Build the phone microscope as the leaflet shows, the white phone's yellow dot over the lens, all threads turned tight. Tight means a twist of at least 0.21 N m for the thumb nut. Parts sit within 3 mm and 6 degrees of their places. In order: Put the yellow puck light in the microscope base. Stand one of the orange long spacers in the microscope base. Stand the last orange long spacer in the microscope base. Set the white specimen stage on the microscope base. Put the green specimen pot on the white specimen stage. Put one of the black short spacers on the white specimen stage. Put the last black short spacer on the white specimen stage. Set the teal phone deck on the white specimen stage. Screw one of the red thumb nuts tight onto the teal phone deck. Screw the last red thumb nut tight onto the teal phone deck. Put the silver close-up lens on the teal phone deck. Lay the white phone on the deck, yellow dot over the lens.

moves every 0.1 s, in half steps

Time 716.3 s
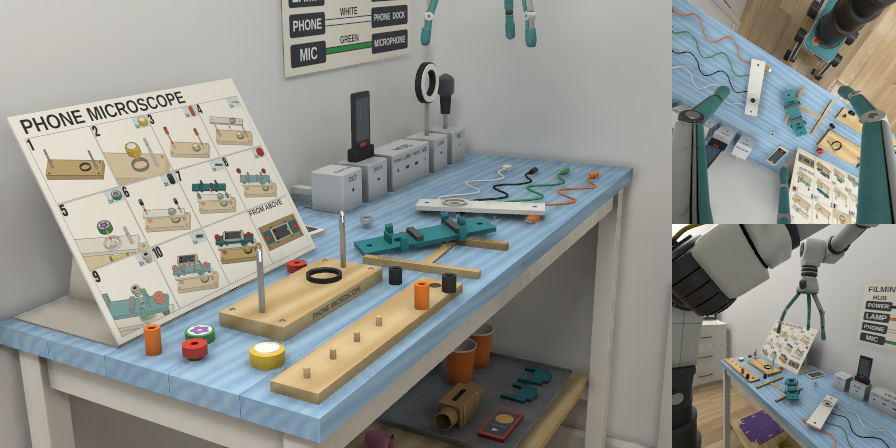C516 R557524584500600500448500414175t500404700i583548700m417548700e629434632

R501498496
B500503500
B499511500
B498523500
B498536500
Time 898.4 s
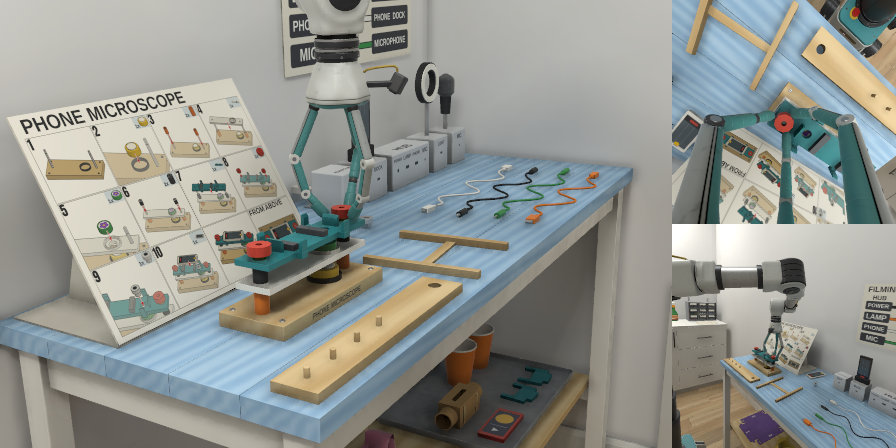C516 R499577533500600500457500410032t500477698i520507699m482515699e574475569

hold
Rt500499501i502503501m498499501
Rt500498501i502504501m497498501
Ri501504500
Rt500498500
Rt500499500m499499500
hold
R500494498
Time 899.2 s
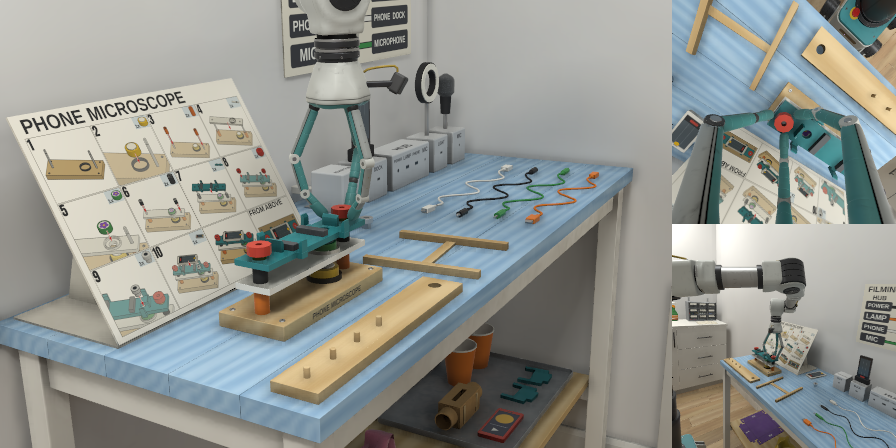C516 R499577533500600500457500410036t500475699i521512699m479512700e574475569

R502480498
R503464504t500501500i499500500m502499500e510480502
R506458527i500500501m501500500
R508464555i500500501
R513486589i501500500m499500500
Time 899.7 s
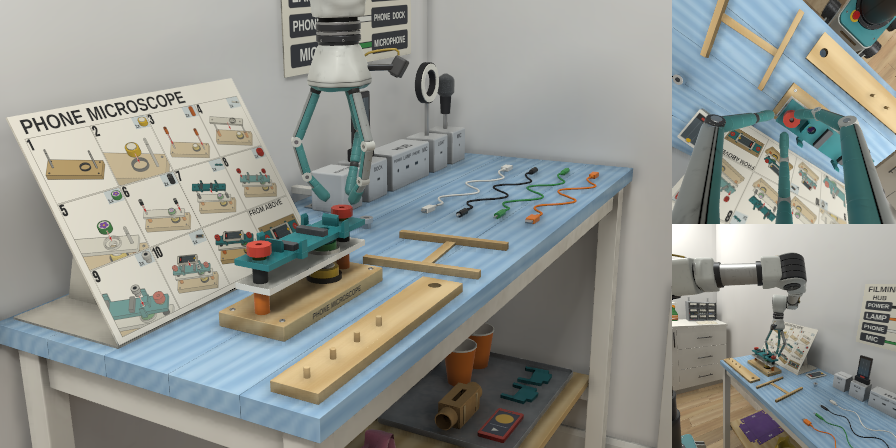C516 R499572538500600500457500410035t500476699i521512700m480512700e577472570

R516508611t500499500i500500499m499500500
R520522624
R521530630
R521532630
R522532632
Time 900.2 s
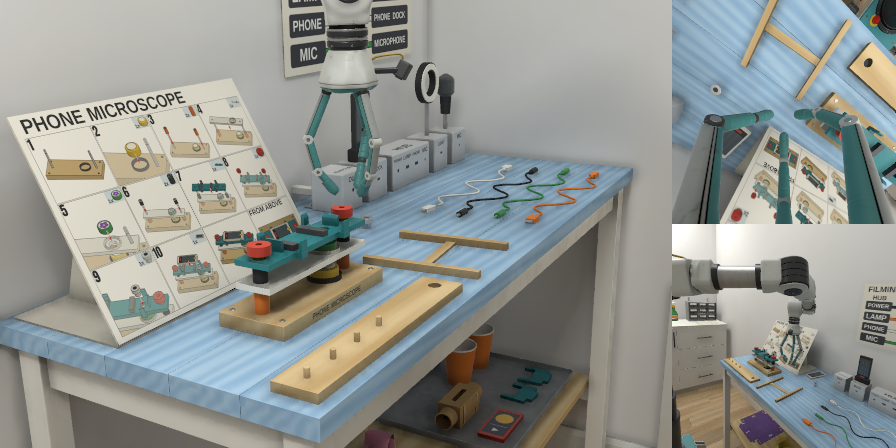C516 R503576562500600500457500410036t500475699i521512699m479512700e586476575

R522532632
R522532632502502502500
R521530628e515524508
R520530622e509524505
R518528609e505530503
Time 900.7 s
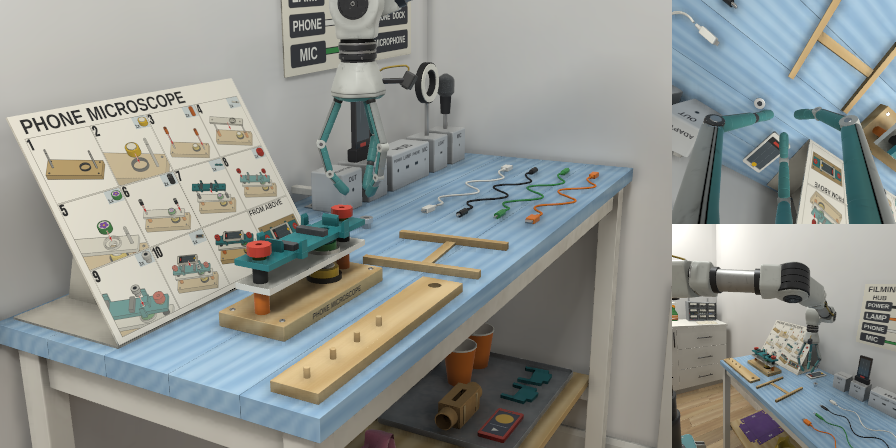C516 R507583588500600500457500410036t500475699i521512699m479512700e591481577

R515528591e496528501
R511528561e494526499
R507526535e494524499
R504520514
R503512504
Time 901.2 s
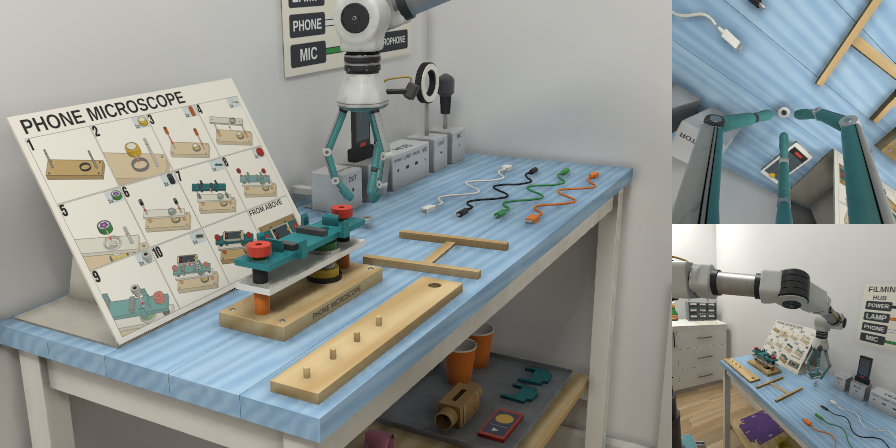C516 R508588598500600500457500410036t500475699i521512699m479512700e591485577

hold
hold
R501500496500500500500
hold
hold
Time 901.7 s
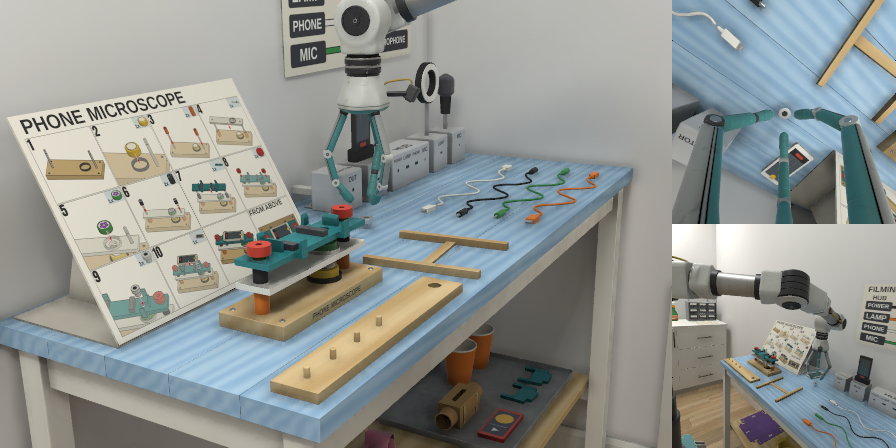C516 R508589598500600500457500410036t500475699i521512699m479512700e591486577

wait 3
R502510498
R502526498
R504538497
R504542497
R504536497
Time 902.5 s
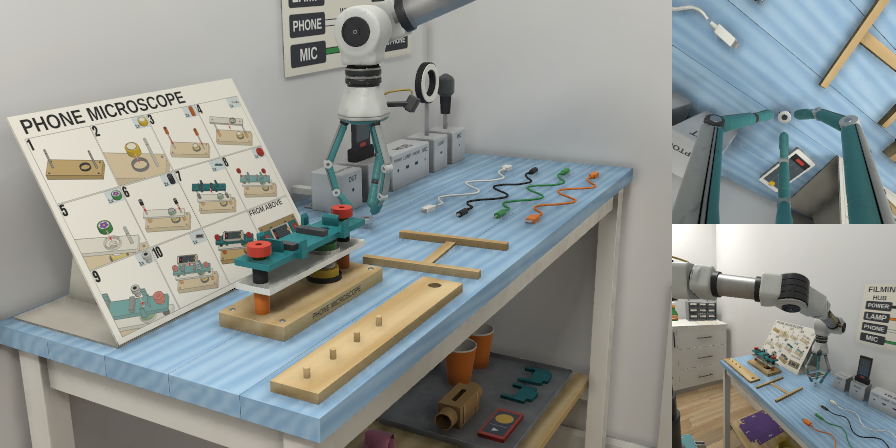C516 R509594598500600500457500410036t500475699i521512699m479512700e590489577

R501528496
R501516496
hold
hold
Rt500502500i498499500m503499500
